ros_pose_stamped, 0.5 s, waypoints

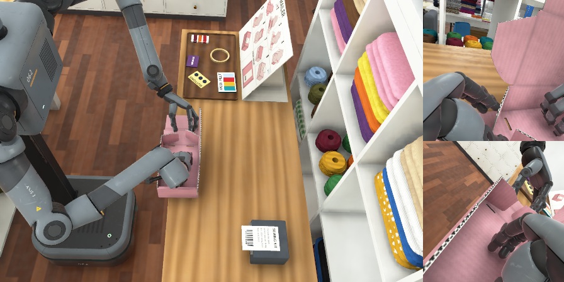R 498 -82 840, 15 2 -99, -2 100 2, 56, tips 17 10 124, 27 82 125, 6 84 124, -16 83 121. L 488 92 870, 2 -76 -65, -100 -1 -2, 44, tips 18 -28 125, 27 -84 128, 6 -93 125, -17 -97 121. Base. Camera 552 -704 1991, 4 55 -83, 100 1 5
right_pose: {position: {x: 0.4984, y: -0.0823, z: 0.8402}, orientation: {x: -0.009, y: 0.997, z: 0.012, w: 0.073}}
right_gripper: {position: 0.0561}
right_thumb: {thumb_x: 0.0169, thumb_y: 0.0103, thumb_z: 0.1236}
right_index: {index_x: 0.0268, index_y: 0.0821, index_z: 0.1251}
right_middle: {middle_x: 0.0056, middle_y: 0.0838, middle_z: 0.1244}
right_ring: {ring_x: -0.0159, ring_y: 0.0835, ring_z: 0.1211}
left_pose: {position: {x: 0.4882, y: 0.0924, z: 0.8697}, orientation: {x: 0.642, y: -0.642, z: 0.305, w: 0.287}}
left_gripper: {position: 0.0435}
left_thumb: {thumb_x: 0.0178, thumb_y: -0.0283, thumb_z: 0.1254}
left_index: {index_x: 0.0268, index_y: -0.0840, index_z: 0.1282}
left_middle: {middle_x: 0.0056, middle_y: -0.0926, middle_z: 0.1254}
left_ring: {ring_x: -0.0171, ring_y: -0.0968, ring_z: 0.1211}
base: {forward: 0.0000, left: 0.0000, turn_left: 0.000}

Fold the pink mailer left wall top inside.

right_pose: {position: {x: 0.4991, y: -0.0837, z: 0.8285}, orientation: {x: -0.008, y: 0.997, z: 0.005, w: 0.073}}
right_gripper: {position: 0.0605}
right_thumb: {thumb_x: 0.0160, thumb_y: 0.0095, thumb_z: 0.1231}
right_index: {index_x: 0.0278, index_y: 0.0892, index_z: 0.1251}
right_middle: {middle_x: 0.0056, middle_y: 0.0839, middle_z: 0.1244}
right_ring: {ring_x: -0.0159, ring_y: 0.0829, ring_z: 0.1211}
left_pose: {position: {x: 0.4887, y: 0.0812, z: 0.8686}, orientation: {x: 0.642, y: -0.642, z: 0.303, w: 0.288}}
left_gripper: {position: 0.0592}
left_thumb: {thumb_x: 0.0167, thumb_y: -0.0104, thumb_z: 0.1236}
left_index: {index_x: 0.0268, index_y: -0.0863, index_z: 0.1223}
left_middle: {middle_x: 0.0056, middle_y: -0.0840, middle_z: 0.1241}
left_ring: {ring_x: -0.0161, ring_y: -0.0833, ring_z: 0.1211}
